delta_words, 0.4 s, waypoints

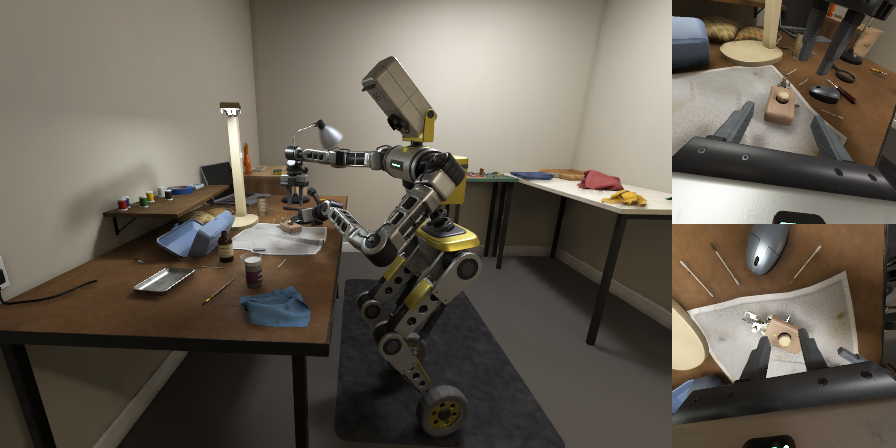R -178 299 1376, -1 100 -2, 98 1 -21, 40. L -135 335 1261, -59 34 74, 78 0 62, 80. Base. Camera 424, 0 28 96, 100 0 0

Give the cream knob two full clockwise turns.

done
